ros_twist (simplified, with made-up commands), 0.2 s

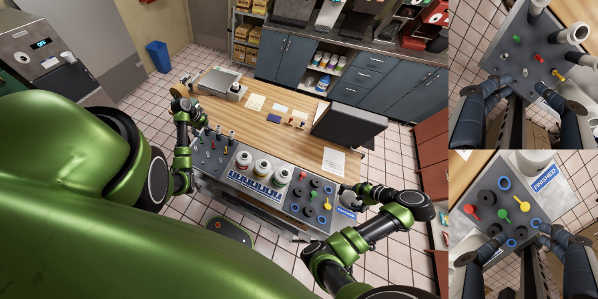R 502 -397 210, 0 0 -100, -57 -82 0, 50, tips 0 -34 146, 12 33 147, -12 33 147. L 500 402 209, 0 0 -100, 58 -82 0, 36, tips 0 27 146, 12 -26 147, -12 -26 147. Base. Camera 94 32 933, 44 24 -86, 48 -88 0

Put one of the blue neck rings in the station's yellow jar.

right_twist: {linear: {x: -0.015, y: 0.027, z: -0.009}, angular: {x: 0.00, y: 0.01, z: -0.04}}
right_gripper: {position: 0.051}
right_thumb: {thumb_x: 0.000, thumb_y: 0.000, thumb_z: 0.000}
right_index: {index_x: 0.000, index_y: 0.000, index_z: 0.000}
right_middle: {middle_x: 0.000, middle_y: 0.000, middle_z: 0.000}
left_twist: {linear: {x: 0.023, y: -0.021, z: 0.013}, angular: {x: 0.00, y: 0.00, z: 0.00}}
left_gripper: {position: 0.037}
left_thumb: {thumb_x: 0.000, thumb_y: 0.000, thumb_z: 0.000}
left_index: {index_x: 0.000, index_y: 0.000, index_z: 0.000}
left_middle: {middle_x: 0.000, middle_y: 0.000, middle_z: 0.000}
cmd_vel: {linear: {x: 0.000, y: 0.000}, angular: {z: 0.00}}
